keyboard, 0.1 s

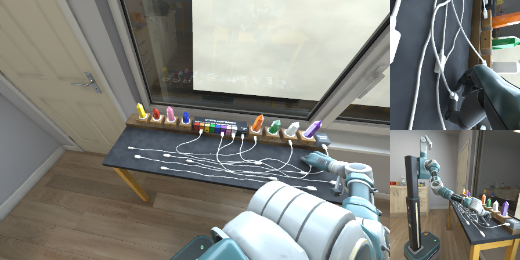R 619 690 376, 40 81 43, -76 2 65, 10, tips 18 29 107, 18 64 108, 7 45 69, -10 42 60, -22 40 55. Base. Head -35 48. Camera 694, 0 74 67, 100 0 0

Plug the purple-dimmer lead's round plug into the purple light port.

> x1 middle 0 -1 1 little -1 0 1
